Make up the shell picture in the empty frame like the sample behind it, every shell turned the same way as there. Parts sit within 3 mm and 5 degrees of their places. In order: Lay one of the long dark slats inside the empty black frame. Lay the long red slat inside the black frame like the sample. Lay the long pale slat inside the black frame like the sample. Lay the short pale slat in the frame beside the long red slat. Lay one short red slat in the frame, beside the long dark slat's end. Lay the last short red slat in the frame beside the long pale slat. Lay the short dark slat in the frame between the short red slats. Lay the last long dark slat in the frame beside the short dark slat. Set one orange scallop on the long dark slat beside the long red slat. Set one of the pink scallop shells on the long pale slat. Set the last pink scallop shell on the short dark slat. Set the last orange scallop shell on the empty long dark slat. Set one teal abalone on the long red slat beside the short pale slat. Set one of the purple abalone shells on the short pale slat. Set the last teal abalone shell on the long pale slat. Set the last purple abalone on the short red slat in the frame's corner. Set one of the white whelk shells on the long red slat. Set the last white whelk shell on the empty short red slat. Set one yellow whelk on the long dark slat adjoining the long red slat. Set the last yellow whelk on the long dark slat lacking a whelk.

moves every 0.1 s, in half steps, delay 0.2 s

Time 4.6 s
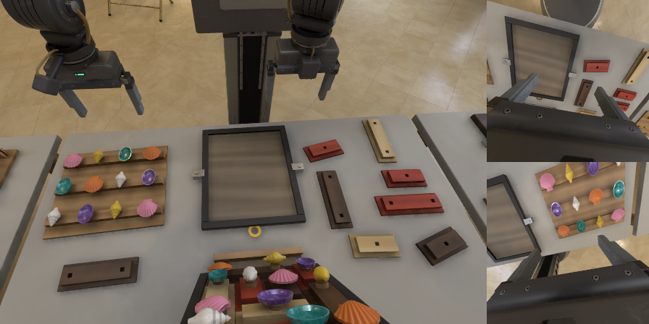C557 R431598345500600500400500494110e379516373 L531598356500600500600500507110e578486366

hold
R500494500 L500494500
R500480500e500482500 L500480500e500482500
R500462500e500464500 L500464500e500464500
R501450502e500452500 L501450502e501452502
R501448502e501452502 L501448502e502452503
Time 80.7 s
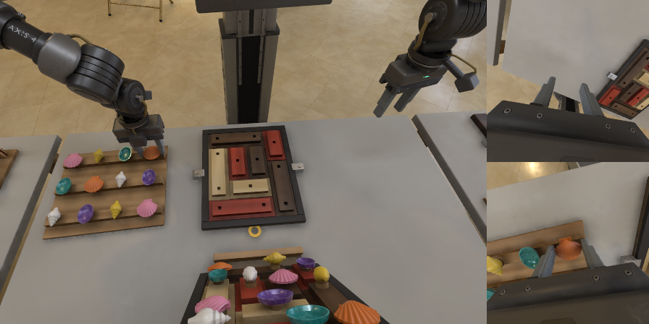C557 R437646352500600500599500512049e385543356 L587606354500600500405500468047e640513374

R543440483
R583448465
R611468453501502502500
R622486447
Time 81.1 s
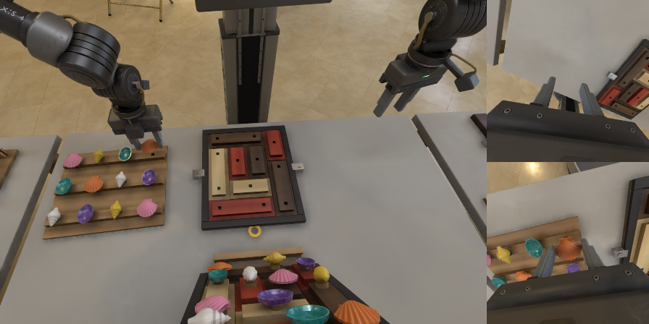C557 R442635350500600499599500512049e392536349 L587605354500600500405500468047e640513374

R624498446500502500500
R625500448e624498444
R623500449499502498500e624500455
R622498447e622500463
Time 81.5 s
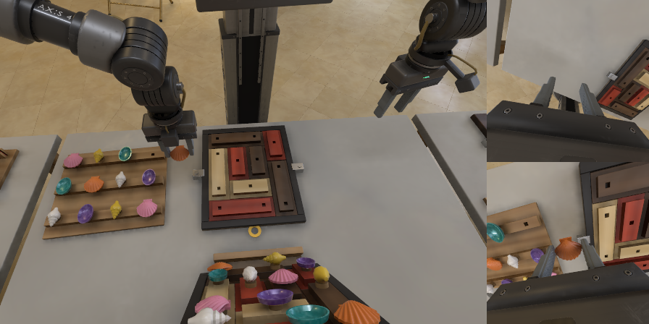C557 R467632339499600500599501511049e417535335 L588606354500600500405500468047e640513374

R622500447500502500500e617502475 Le500498500
R624500446e623506481
R622500447499502498500e619506491
R624500446
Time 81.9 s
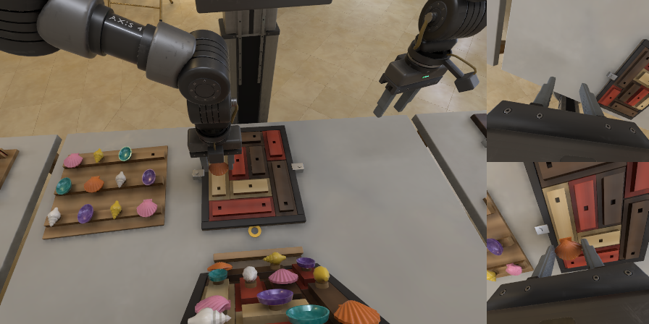C557 R490632330499600500600501510049e437535330 L587606354500600500405500468047e640513374

R620504448497502499500
R613510452
R585522464
R557532475
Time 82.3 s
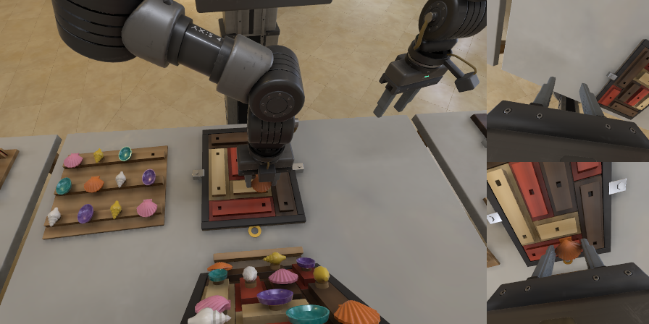C557 R519633318500600500600500508049e469537331 L587605354500600500405500468047e640513374

R526532485
R504526495
R497518499
R498512501
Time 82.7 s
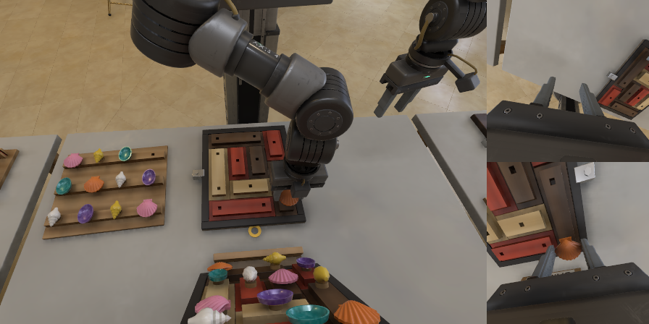C557 R530638313499600500600501508049e479542334 L588606354500600500405500468047e640513374

R500506500
hold
hold
hold
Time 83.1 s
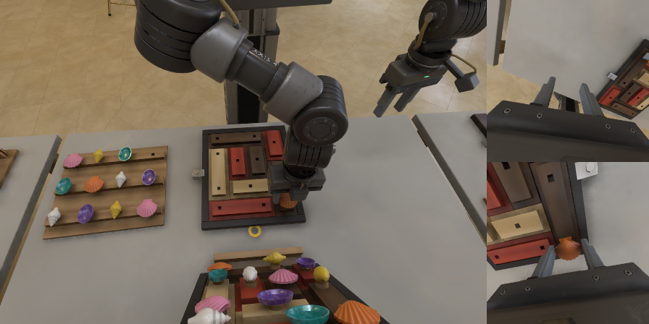C557 R530641314500600500600500508049e479544334 L587606354500600500405500468047e640513374

hold
R497502499
R497506499
R497510499
R500510500
R500510500
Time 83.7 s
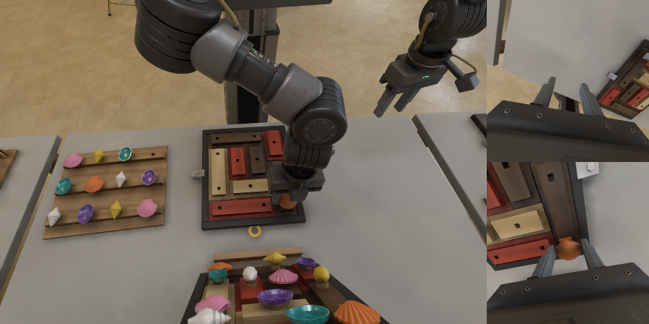C557 R529642313500600500600500508049e479544334 L587606354500600500405500468047e640513374

R500510500
hold
hold
hold
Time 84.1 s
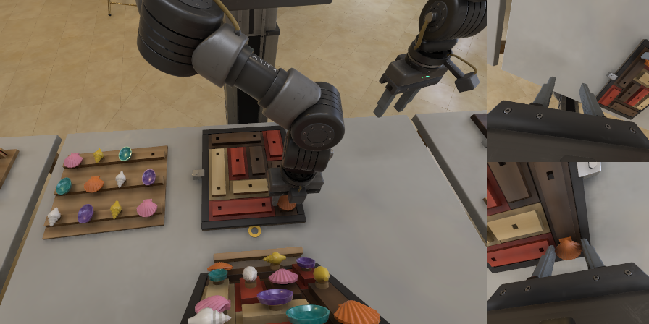C557 R529644313500600500600500508049e480546335 L587606354500600500405500468047e640513374

R501506502
R501510502
hold
R500502500502500499510
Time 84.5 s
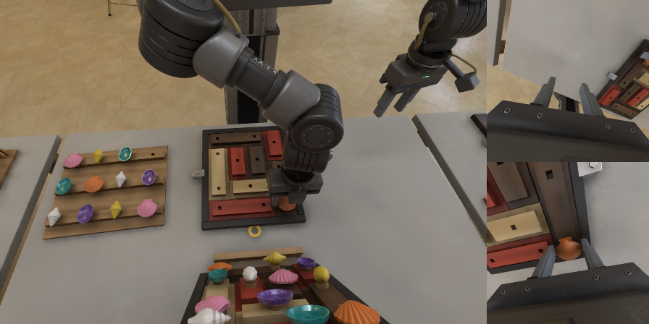C557 R529645314500600500600500508049e480547335 L587605354500600500405500468047e640513374

R500502500502500499506
hold
hold
R500496500
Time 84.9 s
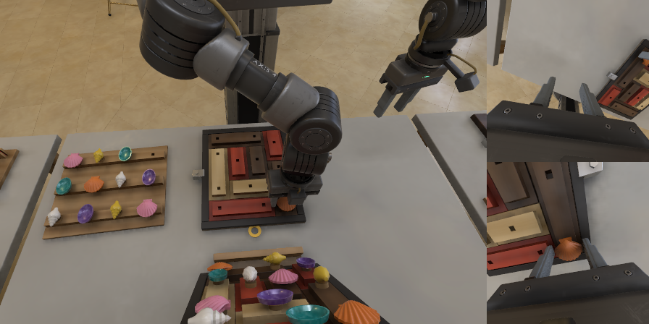C557 R529645314500600500600500508055e480547335 L587606354500600500405500468047e640513374

R498480501
R493460499
R467448498
R432448497500500500503
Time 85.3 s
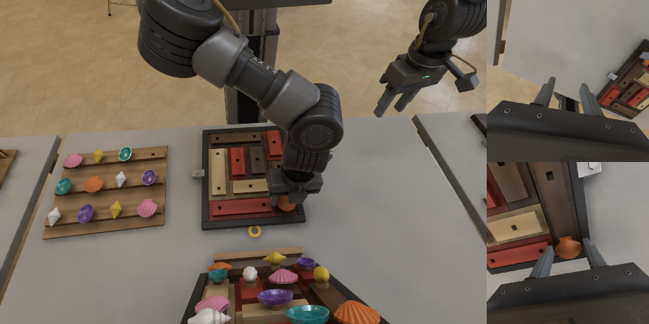C557 R529643314500600500600500508055e479546335 L587606354500600500405500468047e640513374

R395464497e392462476
R372484497500498500500e379472481
R360496496
R360500496
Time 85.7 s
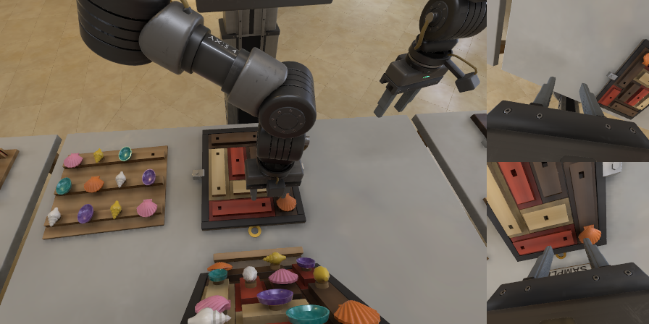C557 R510634313500600499600500509058e458536329 L587605354500600500405500468047e640513374

R361500498501498502500
R363500497501496502500
R362498495
R365500496502498499500e390484532
